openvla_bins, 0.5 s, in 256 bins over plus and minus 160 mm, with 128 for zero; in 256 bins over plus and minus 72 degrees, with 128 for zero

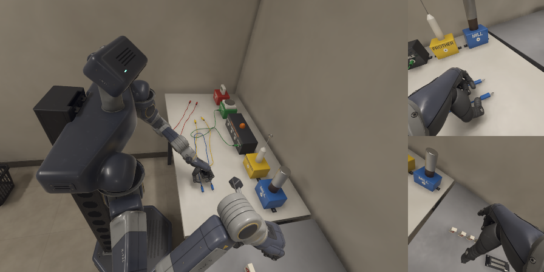R 148 300 553, -14 73 67, 98 3 17, 72, tips 15 -12 123, 16 105 124, 6 44 74, -10 40 66, -21 39 60. L -6 236 996, -4 95 30, -97 3 -23, 12, tips 17 -28 107, 17 -67 108, 7 -43 74, -10 -40 66, -21 -39 60. Base. Camera 872, 14 -73 -66

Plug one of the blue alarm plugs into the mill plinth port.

128 128 128 128 128 128 190 128 128 128 128 128 128 128 128 128 128 128 128 128 128 128 126 158 135 130 125 126 32 128 128 128 128 128 128 128 128 128 128 128 128 128 128 128 128 128 128
